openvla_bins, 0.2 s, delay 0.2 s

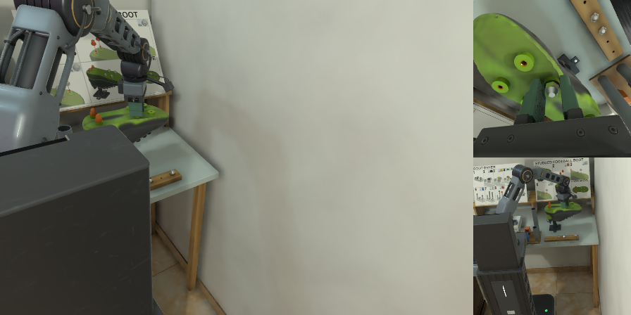R -311 -148 978, -13 81 57, 11 58 -81, 24. Base. Camera 689, 14 -81 -57

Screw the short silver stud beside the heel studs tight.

128 128 128 139 60 81 65 128 128 128
